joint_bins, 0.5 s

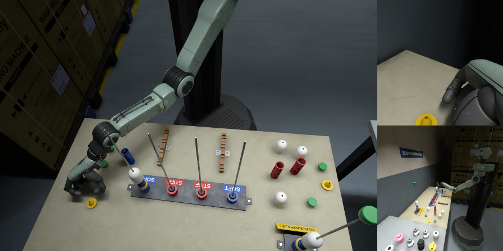R joints 82 42 57 -6 -54 53, 221 -812 39, 44 -27 -86, -54 -84 -1, 29, tips 22 23 129, 22 89 131, 8 53 90, -13 48 80. Torso joints 488. Base. Camera 712 -630 888, -48 28 -83, 60 79 -8

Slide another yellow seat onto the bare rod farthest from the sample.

126 130 121 121 131 136 62 128 128 128 128 128 128 128 128 128 128 128 128 128 128 128 128
